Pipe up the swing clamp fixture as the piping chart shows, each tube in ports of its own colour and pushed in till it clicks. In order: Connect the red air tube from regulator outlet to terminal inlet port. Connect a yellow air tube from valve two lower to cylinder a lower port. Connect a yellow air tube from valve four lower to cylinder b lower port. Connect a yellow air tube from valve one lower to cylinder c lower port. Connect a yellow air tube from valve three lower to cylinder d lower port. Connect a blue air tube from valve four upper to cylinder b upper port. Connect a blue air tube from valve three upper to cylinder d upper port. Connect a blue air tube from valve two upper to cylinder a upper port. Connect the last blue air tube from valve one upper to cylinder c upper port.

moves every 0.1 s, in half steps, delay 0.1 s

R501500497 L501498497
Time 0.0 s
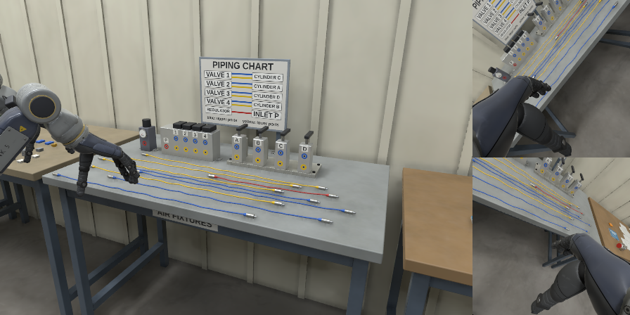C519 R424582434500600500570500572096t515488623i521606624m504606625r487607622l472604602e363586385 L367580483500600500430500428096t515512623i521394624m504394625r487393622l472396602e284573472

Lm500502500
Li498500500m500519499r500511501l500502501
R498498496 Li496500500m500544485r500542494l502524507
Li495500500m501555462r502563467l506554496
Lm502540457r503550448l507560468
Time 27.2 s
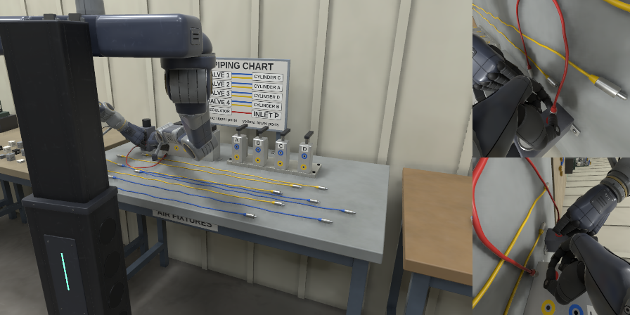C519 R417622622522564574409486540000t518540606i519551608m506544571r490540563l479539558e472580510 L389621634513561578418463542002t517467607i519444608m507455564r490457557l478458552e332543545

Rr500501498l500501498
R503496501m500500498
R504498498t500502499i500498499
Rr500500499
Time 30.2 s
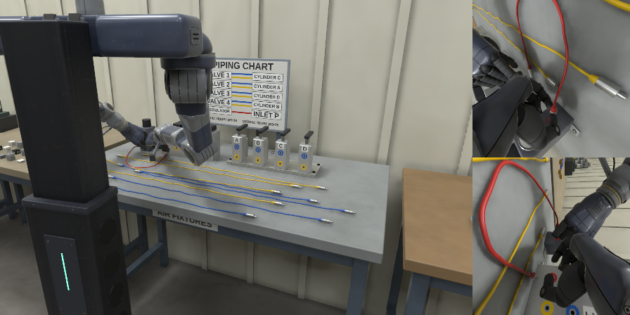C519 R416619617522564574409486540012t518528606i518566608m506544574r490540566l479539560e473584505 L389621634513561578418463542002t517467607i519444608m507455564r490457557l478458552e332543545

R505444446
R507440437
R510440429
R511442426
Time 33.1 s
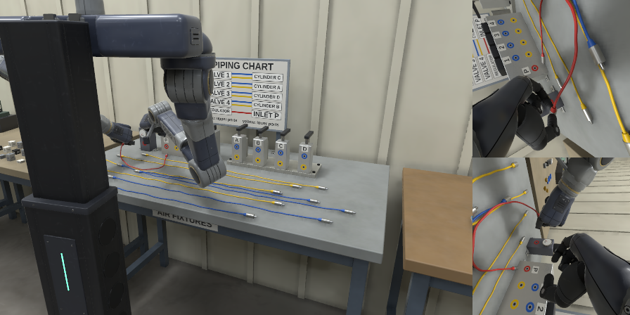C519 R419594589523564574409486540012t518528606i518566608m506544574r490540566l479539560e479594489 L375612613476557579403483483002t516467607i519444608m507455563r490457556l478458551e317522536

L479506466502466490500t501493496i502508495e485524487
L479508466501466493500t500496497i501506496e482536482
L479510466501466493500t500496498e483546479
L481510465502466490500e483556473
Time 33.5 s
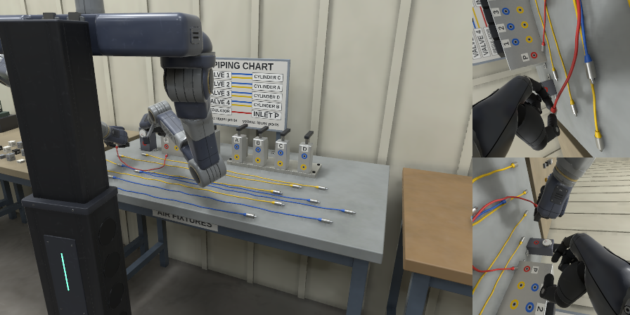C519 R419594589523564574409486540012t518528606i518566608m506544574r490540566l479539560e479594489 L369614606461558571410490459002t516467607i519444608m507455563r490457556l478458551e313529532

L482508467502466490500e485552474
L482508467500466491500
L483510464498466492500m500500501
L485512468498468492500l500500501
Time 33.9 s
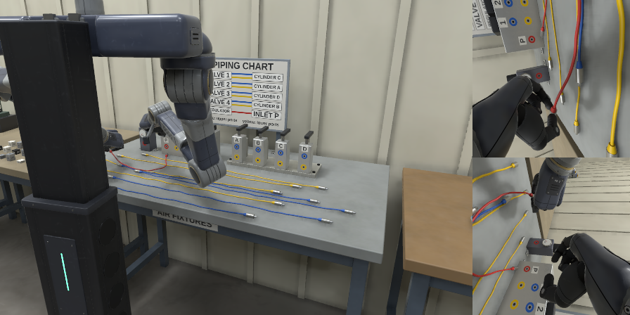C519 R419594589523564574409486540012t518528606i518566608m506544574r490540566l479539560e479594489 L364617598448561560423496437002t516467607i519444608m507455563r490457556l478458551e311539526

L488516470500472491500
L491522477500478496500
L494530487499488498500
L499532494500494500500
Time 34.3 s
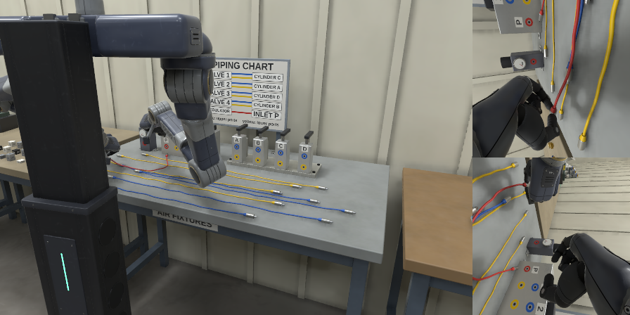C519 R419594589523564574409486540012t518528606i518566608m506544574r490540566l479539560e479594489 L361621592441565549436499423002t516467607i519444608m507455564r490457556l478458552e311547524

L500530496
L501522497
L501514497e504504505
L501508497t500498499i500503499
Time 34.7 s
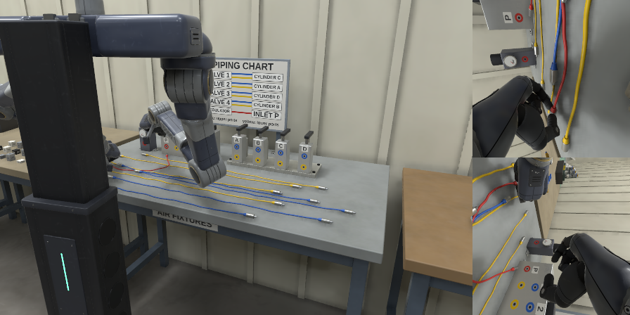C519 R419594589523564574409486540012t518528606i518566608m506544574r490540566l479539560e479594489 L361628592440565547437499422002t516467607i519444608m507455564r490457556l478458552e313551524

Lt500500499i500501500
Lt500502500i500498500
Lt500503500i500497500
Lt500504501i499496500
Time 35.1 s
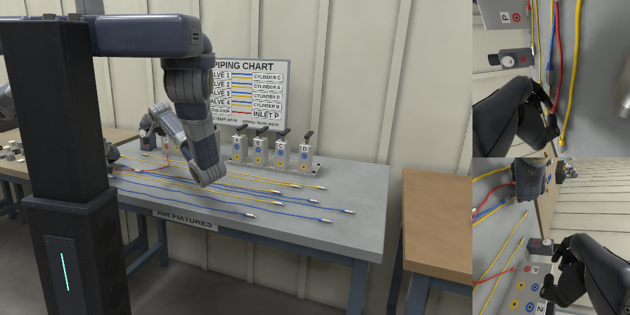C519 R419594589522564574409486540012t518528606i518566608m506544574r490540566l479539560e479594489 L361628592440564548437499422004t516468607i518443608m507455564r490457556l478458552e313551524

Lt500507500i499491500m500501503r500501502l500501501
Lt500506499i498489499m500501506r500502504l501502505
Li499492499m500500506r500501503l500501504
Lt501501500m500500506r500501506l500500502
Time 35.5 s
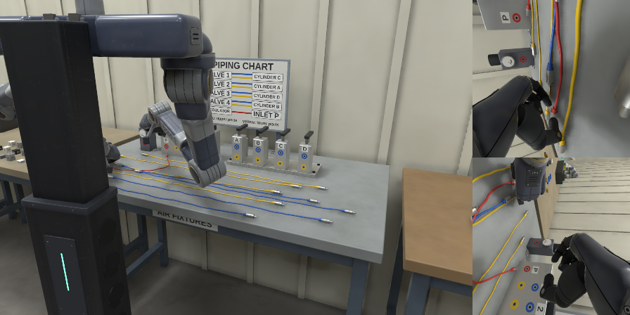C519 R419594589523564574409486540012t518528606i518566608m506544574r490540566l479539560e479594489 L361628592440565548437499422015t516475607i517433608m507457568r490459559l478460555e313551524

Lt501500500m500500504l501502503
L502494499m500500503r500501505l501502503
L502484499r500500502
L503474496498500496500r500500501l500500501
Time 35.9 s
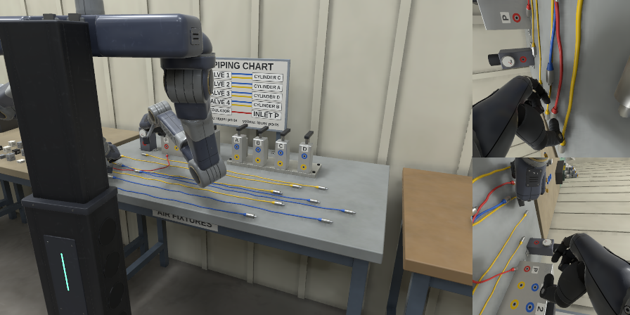C519 R419594589523564574409486540012t518528606i518566608m506544574r490540566l479539560e479594489 L361628592440565548437499422017t517476607i517431608m507456573r490460565l479461558e313550524

L501466497494500492500r500500501l500499501
L499462498490500487500t500499500i500501500
L499464498485500483500t500495499i500504499m500500499r500500499l500500499
L499470498484500481500t500498500i500501500m500500501r499500500l501500500
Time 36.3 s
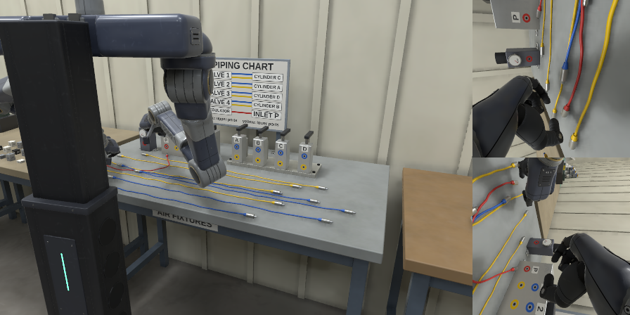C519 R419594589522564574409486540012t518528606i518566608m506544574r490540566l479539560e479594489 L361621592445572544437499422016t517475606i517431607m507456574r490460566l479461559e309542523

L500476500488500484500t501495499i501504499m500500499r500500499l500500499
L502484499493500490500t500501500i500501500m500500501r500500501l500500501
L503492496497500495500t500497499i500504499m500500499r500500499l500500499
Lt500501500i500501500m500500501r500500501l500500501
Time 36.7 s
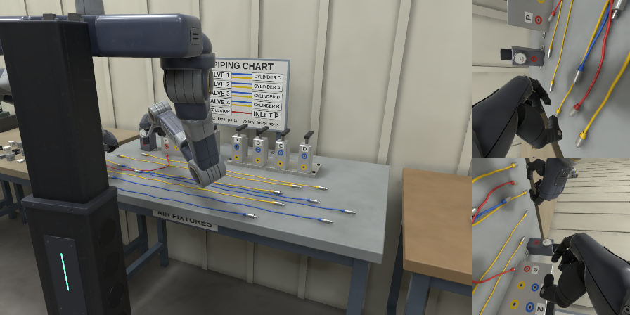C519 R419594589523564574409486540012t518528606i518566608m506544574r490540566l479539560e479594489 L361617592453580538437500422011t517472606i518435607m507456574r490460566l478461559e307536522

L501498497t500501501i500499501
hold
R501498497e509494509
Re526486523
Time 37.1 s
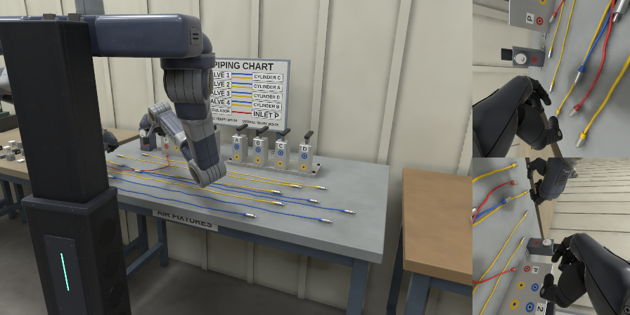C519 R419594589522564574409486540012t518528606i518566608m506544574r490540566l479539560e480594490 L361617592454580538437500422012t517472607i518434608m507456574r490460566l478461560e307536522

R501498497e541478531
Re546472536
Re547466538
Re547460542
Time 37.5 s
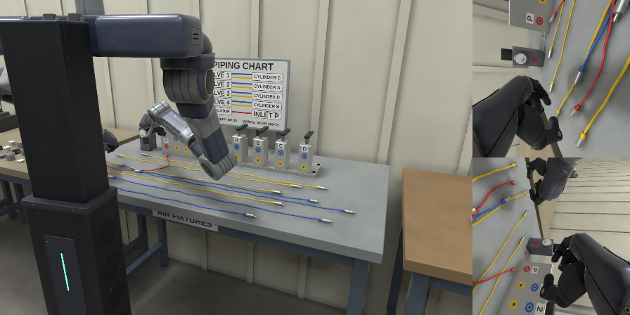C519 R419594589523564574409486540012t518528606i518566608m506544574r490540566l479539560e489588496 L361617592454580538437500422012t517472607i518434608m507456574r490460566l478461560e307536522

Re546454545
Re544448546
Re539442545
Re535436545
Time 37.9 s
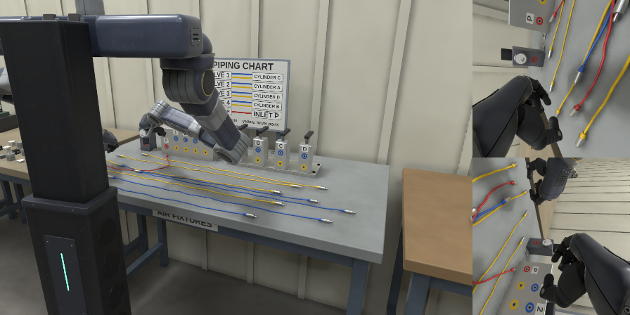C519 R419594589523564574409486540012t518528606i518566608m506544574r490540566l479539560e499577506 L361617592454580538437500422012t517472607i518434608m507456574r490460566l478461560e307536522

Re531430547
Re524426546 Le503492507
Re519422544
Re511420541
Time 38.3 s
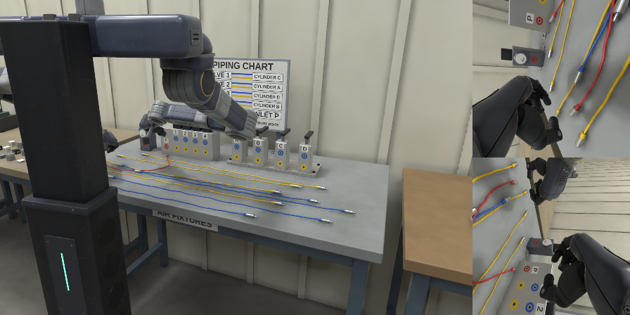C519 R419594589523563574409486540012t518528606i518566608m506544574r490540566l479539560e505561515 L361617592454580538437500422012t517472607i518434608m507456574r490460566l478461560e307535522

Re503418539
Re498414537
Re490416534
R501500497e488428526
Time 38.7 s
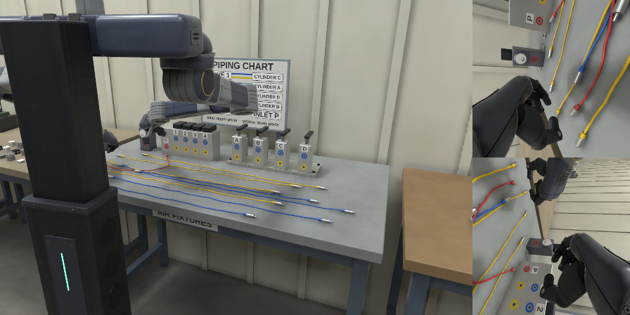C519 R419594589523564574409486540012t518528606i518566608m506544574r490540566l479539560e505543523 L361617592454580537437500422012t517472607i518434608m507456574r490460566l478461560e307535522

hold
hold
hold
R503504505500496500500
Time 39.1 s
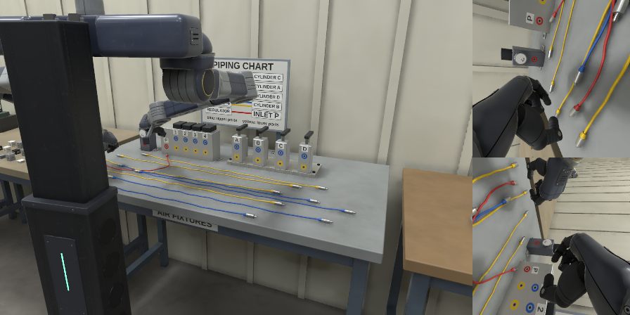C519 R419594589522564574409486540012t518528606i518566608m506544574r490540566l479539560e504539524 L361617592454580538437500422012t517472607i518434608m507456574r490460566l478461560e307535522

R503512516500492500500
R505522529500486500500
R503532539500478500500
R499540545496472500500
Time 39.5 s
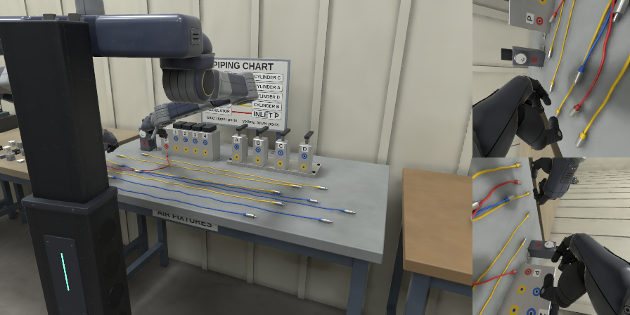C519 R419599596515564576406486530012t518528606i518566608m506544574r490540566l479539560e505540524 L361617592454580538437500422012t517472607i518434608m507456574r490460566l478461560e307535522

R495546545493470499500
R491544537489470496500
R490540529486470493500
R497534535483472493500
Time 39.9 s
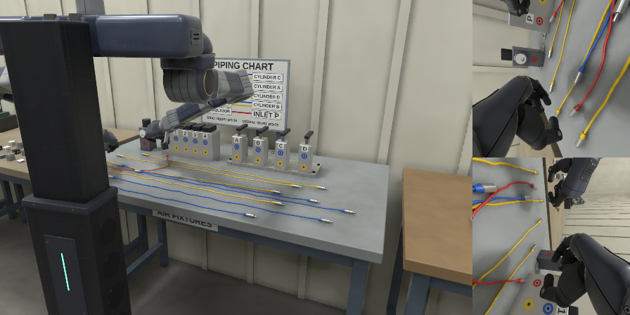C519 R417610605500570572401491509012t518528606i518566608m506544574r490540566l479539560e498536528 L361617592454580537437500422012t517472607i518434608m507456574r490460566l478461560e307535522

R503530543482476491500
R511522550484480490500e416492520
R513516551487482491500e426524508
R516514539490488494500e443542505
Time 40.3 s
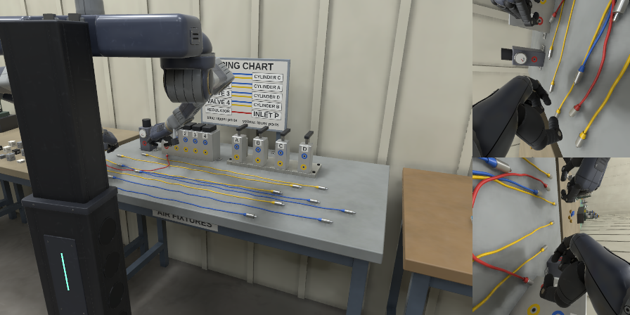C519 R418616615495578562400499493012t518528606i518566608m506544574r490540566l479539560e481533532 L361617592454580537437500422012t517472607i518434608m507456574r490460566l478461560e307535522

R514508524494494496500
R509504509496498497500
hold
hold
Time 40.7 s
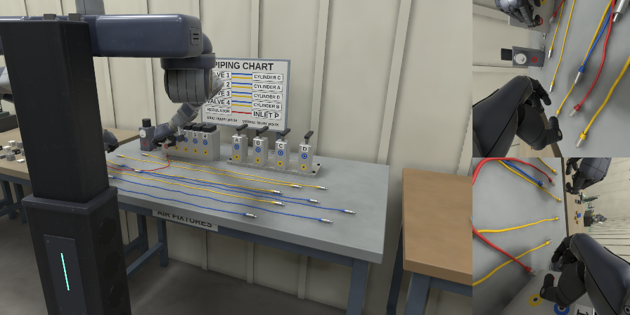C519 R420617619495580559400501490012t518528606i518566608m506544574r490540566l479539560e475537532 L361617592454580538437500422012t517472607i518434608m507456574r490460566l478461560e307535522

hold
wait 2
R502506499505498502500 L501506497503494505500
R504514503510498502500 L500516496505490511500
R507524506517498503500e509546491 L501526493509484514500
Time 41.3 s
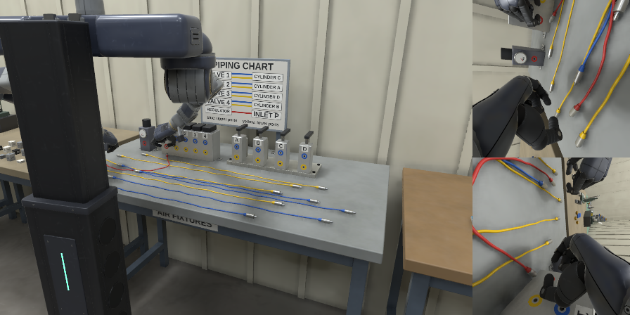C519 R420619619494579561401500490012t518528606i518566608m506544574r490540566l479539560e476540532 L361618592450579537439499420012t517472607i518434608m507456574r490460566l478461560e308539524

R507532506521498503500e509556487 L499532494512480516500
R508536507521498503500 L501534493513482518500
R506532508521498501500 L501534493510486517500
R504528503516500501500 L500530496509492514500
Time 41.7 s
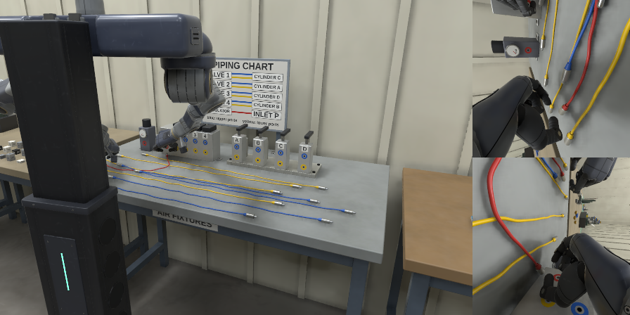C519 R421625622491569572401500488012t518528606i518566608m506544574r490540566l479539560e476551528 L360625591437569536450500413012t517472607i518434608m507456574r490460566l478461560e315551527

R504522500510500502500 L500522496506498508500
R506514499 L503514496
R506508499t499499501 L502508499501500502500
L502504499
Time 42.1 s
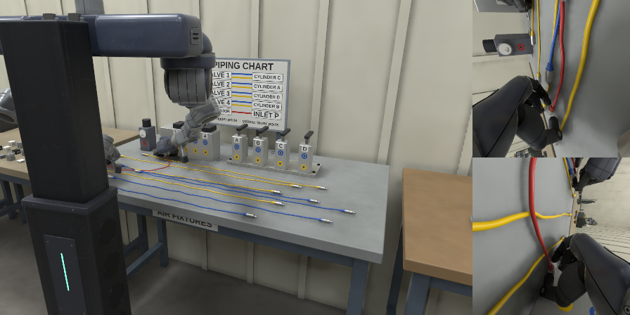C519 R421630623490564576401500488011t518529605i518566608m506544574r490540566l479539560e473556527 L360629590433564537452500412012t517472607i518434608m507456574r490460566l478461560e317555528

R504502500500500500500
Rt499498502i500499500 Lt501500500
Rt500503501i501495500 Lt501495500i500505500
hold
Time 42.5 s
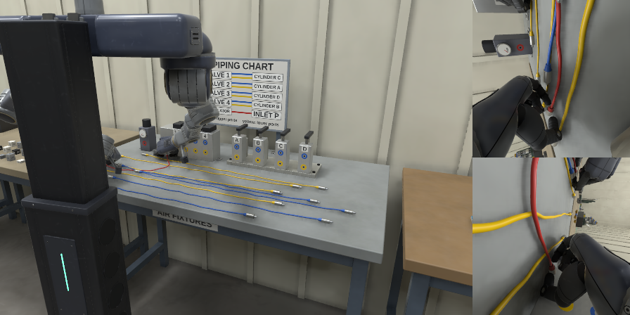C519 R421630623491564576401500488011t517529605i517566608m506544574r490540566l479539560e473556526 L360630590432564537452500412012t517472606i518434608m507456574r490460566l478461560e318555528

Rt500503501i500495500 Li501505500
Rt500502501i500495500 Li501505500
Lt501498500i501505500
Rt500502501i501495500 Li500505500
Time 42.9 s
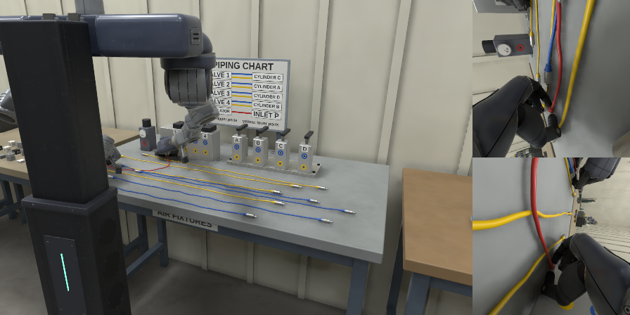C519 R421630623491564576401500488004t518533606i518561608m506544574r490540566l479539560e472556526 L360630590432564537452500412004t517467607i518440608m507456574r490460566l478461560e318555528

Rt500498500i500499499 Lt500501499i500501499
Rt501502499i501496498m500500498r500500498l500500498 Lt501497498i501505498m500500499r500500499l501500499
Rt501505497i501493496m500500497r500500497 Lt501493497i501508496m500500497r500500497l501500497
Rt501507497m500500497l500500497 Lt501490496i502510495
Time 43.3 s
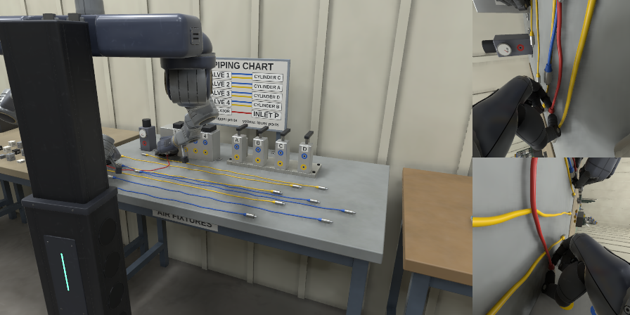C519 R421630623491564576401500488003t518534605i518559607m507544573r490540565l479539559e472556526 L360630591433564537452500412003t517467606i518442607m507456574r490460566l479461559e318555528

R502498495t501508497i501492497m500500497r500500497 L501498497m500500497r500500497l501500497
R502494495m500500497r500500497l501500498 L501494497m500500497r500500497l501500498
R501484493i502491496m500500497r500500497l501501498 L503484496m500500497r500500497l501500498
R502468490t501506497i502492496m500500497r500500497l501501498 L506470495t501494497i501507496m500500497r500500497l500500498
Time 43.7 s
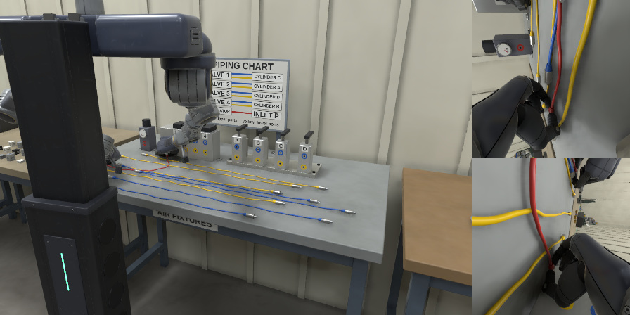C519 R421629623491564576401500488002t518535605i518559608m507544569r491540561l479540556e475555527 L360629590433564537452500412002t518466606i519442608m507456569r490460562l479461556e317554528

R503460488t500503499i501495498m500500497l500500498 L507462492t500497499i500505498m500500497r500500497l500500498
R504462485i500496498m500500497r499501497l500500498 L509464491i501505498m500500497l500500498
R503474488m500500497l500500498 L506474493m500500497r500499498l500499498
Rt500503499m500501498l500501498 L503488496m500499498
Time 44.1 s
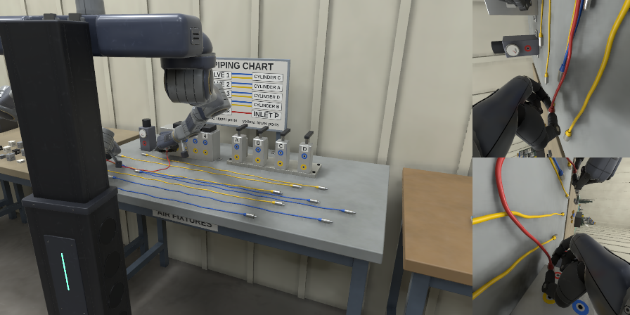C519 R422622621491564576401500488002t518534606i518558608m507544565r490540558l479540553e484548529 L361622589433564537452500412002t518466606i518442608m507456566r491460559l479461553e316552528

R501496497r500502499
Lt500496498r499499499l500499499
hold
hold
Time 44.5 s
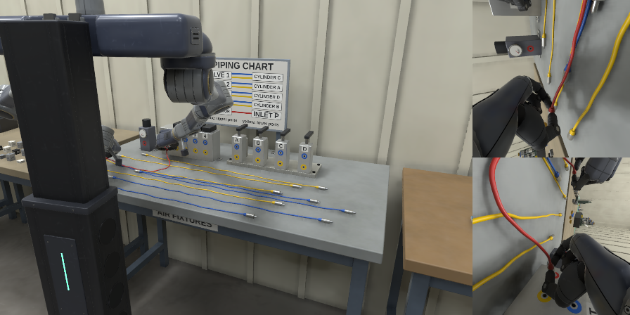C519 R421621621491564576401500488002t518534606i518558608m507545564r490542557l479541552e484548529 L361621589433564537452500412002t518466606i519442608m507455564r490459557l479459552e316552528

Lr500498499
hold
hold
R501498497500502500500 L503492501501504502500e502488510
R500496496 L506484504502508504500
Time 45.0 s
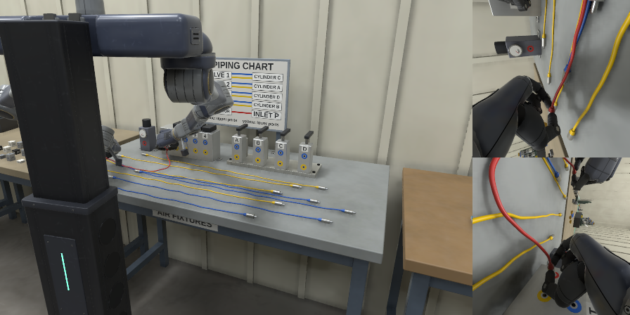C519 R421621621491564576401500488002t518534606i518558608m507545564r490542557l479541552e484548529 L361621590433564538451500413002t518466606i519442608m507455564r490457556l478459551e316551528

R499496494501506502500 L509474509504514505500
R497498495501508502500 L512464516505522506500
R497498493501510502500 L514456520506528508500
R493496490502510504500 L516454524509532509500
